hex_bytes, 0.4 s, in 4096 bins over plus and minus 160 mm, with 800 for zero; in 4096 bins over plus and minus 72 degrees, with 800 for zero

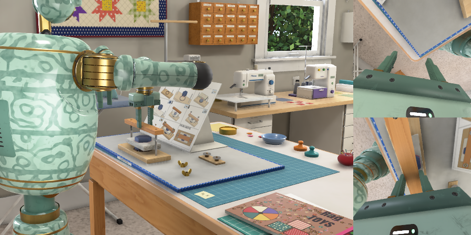R -119 348 1613, 0 100 0, 85 0 53, 35. L -314 319 1903, 0 100 1, -31 1 -95, 76. Base. Camera 484, 0 20 98, 100 -1 0

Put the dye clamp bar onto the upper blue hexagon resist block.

7FD80088F800800800C898008008008008008004F8800800800
